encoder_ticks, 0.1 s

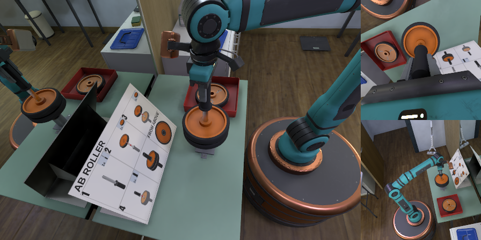R joints -31 -10 99 0 91 31, 486 253 321, 0 0 -100, 0 100 0, 32. Camera 368 645 734, 30 -53 -79, -93 -35 -12
1698,1938,3173,2048,3078,2401,32

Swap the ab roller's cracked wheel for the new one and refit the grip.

1698,1935,3218,2050,3036,2400,22
